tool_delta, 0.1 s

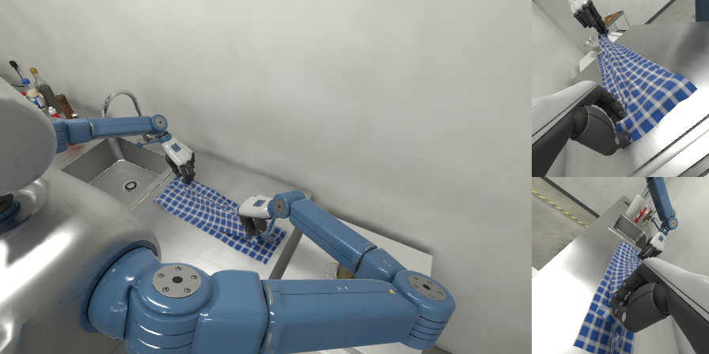R -19 958 636, -1 100 2, -81 -2 58, 0, tips 21 57 172, 33 66 177, 5 61 174, -14 61 79, -31 60 72. L -380 1067 1019, 0 100 -1, -83 1 55, 28, tips 22 -48 176, 33 -98 177, 9 -97 177, -14 -58 92, -31 -56 83. Camera 1149, 2 72 69, 100 -3 0

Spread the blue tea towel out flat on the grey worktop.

R467499476500500500500t504517493i496488495m502494496r500500500l501499501 L500500503500500500502t500502501i500501500m500500500r500500500l500500500
